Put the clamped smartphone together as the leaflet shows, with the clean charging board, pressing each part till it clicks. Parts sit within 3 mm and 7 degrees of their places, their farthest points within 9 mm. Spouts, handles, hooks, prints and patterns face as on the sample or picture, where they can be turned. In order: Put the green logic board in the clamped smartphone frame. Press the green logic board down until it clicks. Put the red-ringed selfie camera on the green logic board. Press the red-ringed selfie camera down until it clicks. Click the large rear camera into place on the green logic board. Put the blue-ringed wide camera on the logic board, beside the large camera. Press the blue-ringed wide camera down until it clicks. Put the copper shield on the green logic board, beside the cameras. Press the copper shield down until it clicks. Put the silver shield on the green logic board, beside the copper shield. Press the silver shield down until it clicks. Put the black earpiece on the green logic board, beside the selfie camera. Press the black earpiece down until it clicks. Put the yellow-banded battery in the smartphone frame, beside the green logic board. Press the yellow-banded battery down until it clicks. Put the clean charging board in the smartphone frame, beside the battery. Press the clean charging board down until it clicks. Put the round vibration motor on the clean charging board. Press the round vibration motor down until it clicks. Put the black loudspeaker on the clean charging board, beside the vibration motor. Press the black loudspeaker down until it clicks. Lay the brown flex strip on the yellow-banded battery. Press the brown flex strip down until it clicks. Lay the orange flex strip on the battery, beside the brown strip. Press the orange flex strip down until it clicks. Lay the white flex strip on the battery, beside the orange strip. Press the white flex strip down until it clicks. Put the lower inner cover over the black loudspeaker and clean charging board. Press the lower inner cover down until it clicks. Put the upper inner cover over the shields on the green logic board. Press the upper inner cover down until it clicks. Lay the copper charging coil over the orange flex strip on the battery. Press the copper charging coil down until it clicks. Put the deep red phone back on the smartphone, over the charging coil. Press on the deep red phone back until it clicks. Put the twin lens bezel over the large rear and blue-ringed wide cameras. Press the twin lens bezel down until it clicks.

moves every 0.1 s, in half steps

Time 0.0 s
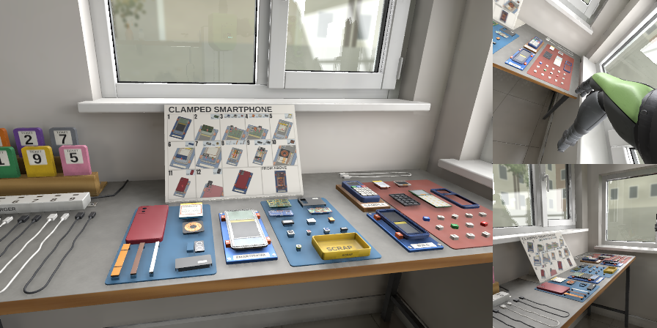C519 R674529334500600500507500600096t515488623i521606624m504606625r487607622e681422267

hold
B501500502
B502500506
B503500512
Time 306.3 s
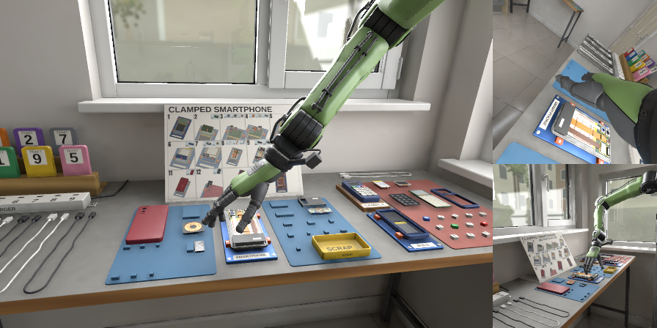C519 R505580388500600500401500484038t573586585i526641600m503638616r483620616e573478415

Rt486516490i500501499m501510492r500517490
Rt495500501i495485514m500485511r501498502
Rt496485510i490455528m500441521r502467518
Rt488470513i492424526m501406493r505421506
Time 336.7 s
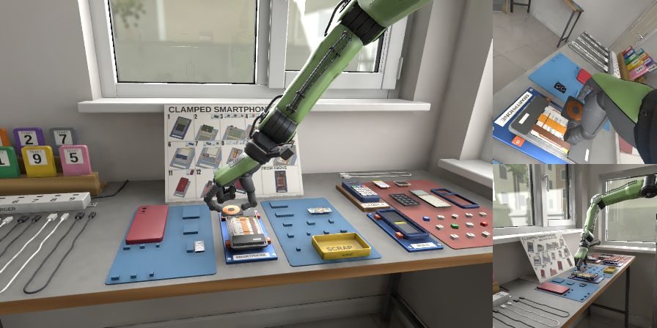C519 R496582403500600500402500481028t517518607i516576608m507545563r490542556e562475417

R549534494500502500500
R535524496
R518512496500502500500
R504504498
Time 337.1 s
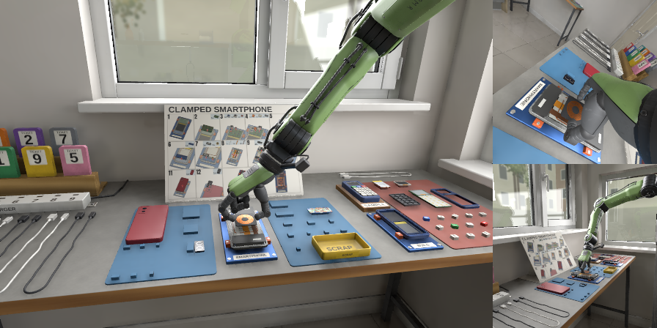C519 R503587402500600500402500483028t517518607i516576608m507545563r490542556e570481416

hold
hold
R500500500
R500508500e497508500
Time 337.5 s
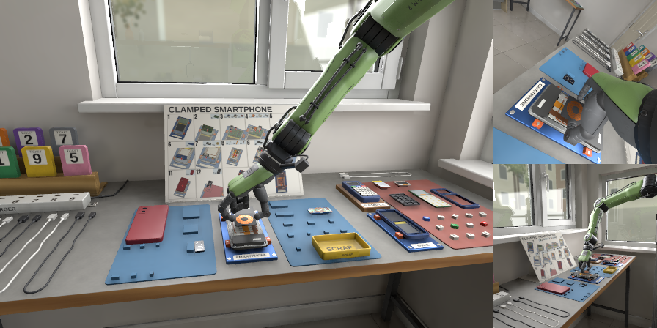C519 R503587402500600500402500483028t517518607i516576608m507545563r490542556e570481416

R500518500e497518500
R500522500e499522502
R500514500e500514500
R500504500
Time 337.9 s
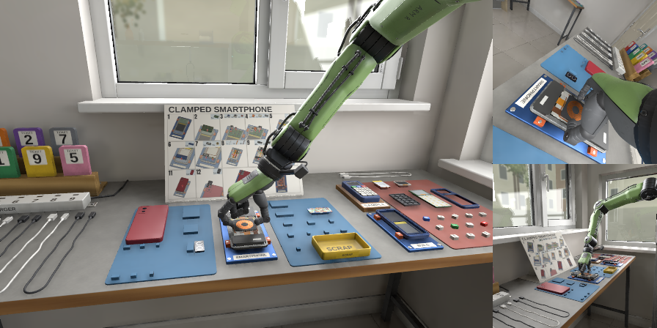C519 R503590402500600500402500483028t517517607i516576608m507545563r490542556e570485416

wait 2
Rt499503499i500496499
Rt500501500i500499500
Rt500499500i500501500
Rt500497501i500503501
Ri499503502
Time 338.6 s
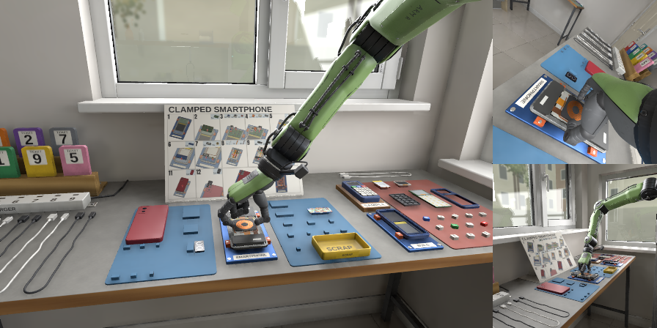C519 R503590402500600500402500483029t517517607i516577608m507545563r490542556e570485416

hold
Rm500499503r500499503
Rt499499501
hold
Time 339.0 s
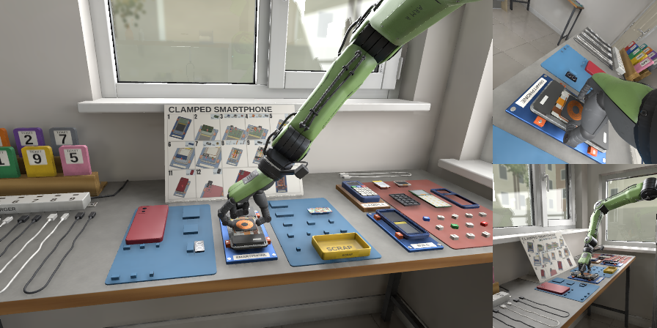C519 R503590402500600500402500483032t516514608i516579609m507544565r490541558e570485416

Ri500501500
Ri500502500
R500498500
R500486500e500484500
R500468500e500468500
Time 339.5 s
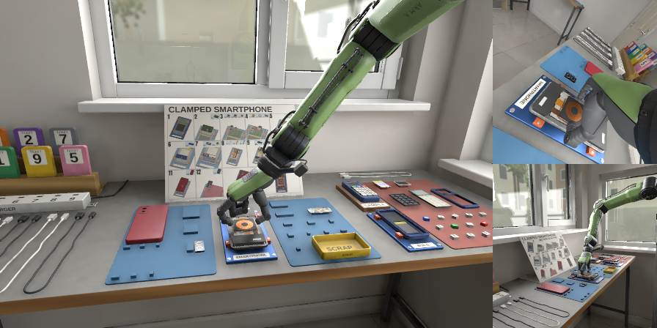C519 R503589402500600500402500483033t516514609i516580609m507544566r490541559e569483416

R501454498i500499500m500500504r500499503e499456502
R503454500m500500506r500499505e500456500
R503464500m500500506r500499506e503466500
R500482500t500501500m500500504e503484500
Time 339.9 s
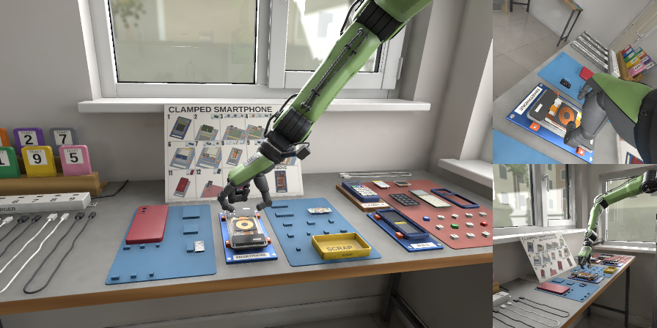C519 R503580402500600500402500483033t516514609i516580609m507544572r490540564e570474416

Rm500500503
Rr500500501
hold
hold
hold
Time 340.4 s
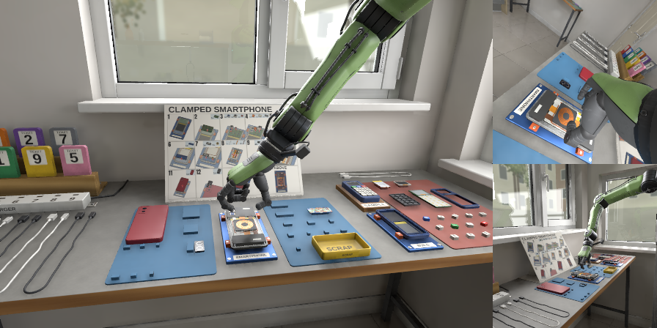C519 R503580402500600500402500483032t516515609i516579609m507544574r490540566e570474416

Rt508505502i500505502m499500504r500500501
Rt534522502i501524506m498505525r500500513
Rt550542492i505547499m497543550r497517542
Rt543559477i509551488m500596531r494565550
